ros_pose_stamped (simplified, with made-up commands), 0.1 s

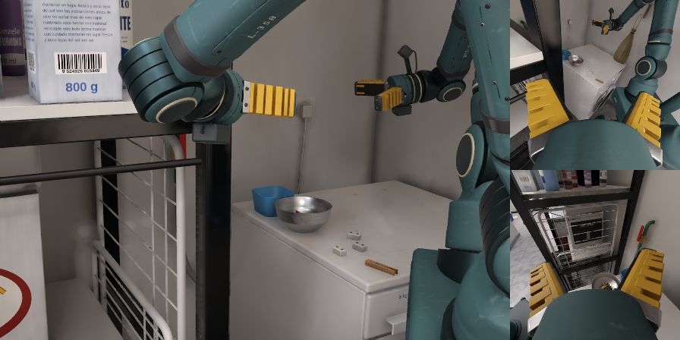R 311 -535 326, 89 43 -15, 45 -89 13, 87. L 410 77 379, -17 -96 -24, -98 16 7, 87. Camera 194 816 487, 25 -94 -25, -96 -27 2
right_pose: {position: {x: 0.3111, y: -0.5346, z: 0.3262}, orientation: {x: -0.728, y: -0.217, z: -0.642, w: 0.101}}
right_gripper: {position: 0.0870}
left_pose: {position: {x: 0.4102, y: 0.0767, z: 0.3792}, orientation: {x: 0.528, y: -0.583, z: 0.379, w: 0.488}}
left_gripper: {position: 0.0870}

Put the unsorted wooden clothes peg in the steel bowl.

right_pose: {position: {x: 0.3108, y: -0.5347, z: 0.3263}, orientation: {x: -0.728, y: -0.217, z: -0.642, w: 0.101}}
left_pose: {position: {x: 0.3879, y: 0.0504, z: 0.3702}, orientation: {x: 0.564, y: -0.583, z: 0.342, w: 0.474}}
